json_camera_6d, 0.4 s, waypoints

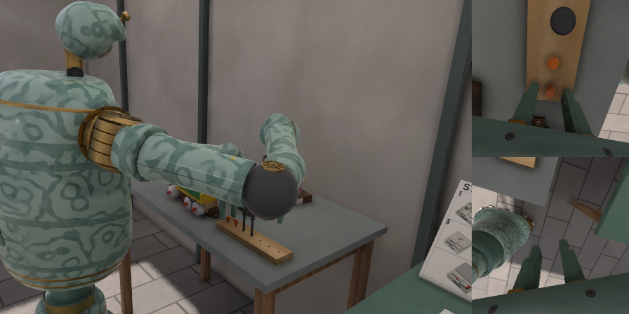R 91 145 983, -4 95 31, 93 15 -33, 26. L -26 196 1368, -4 95 31, -84 14 -52, 32. Base. Camera 658, 4 -95 -31
{"right": {"position": [0.091, 0.145, 0.983], "rotation": [0.359, -0.276, 0.892, 0.932, 0.148, -0.330], "gripper": 0.026}, "left": {"position": [-0.026, 0.196, 1.368], "rotation": [0.539, 0.281, -0.794, -0.842, 0.138, -0.522], "gripper": 0.032}, "base": [0.000, 0.000, 0.000]}

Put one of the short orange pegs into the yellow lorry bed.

{"right": {"position": [0.092, 0.145, 0.983], "rotation": [0.361, -0.288, 0.887, 0.932, 0.148, -0.331], "gripper": 0.026}, "left": {"position": [-0.026, 0.198, 1.369], "rotation": [0.539, 0.275, -0.796, -0.842, 0.136, -0.522], "gripper": 0.000}, "base": [0.000, 0.000, 0.000]}
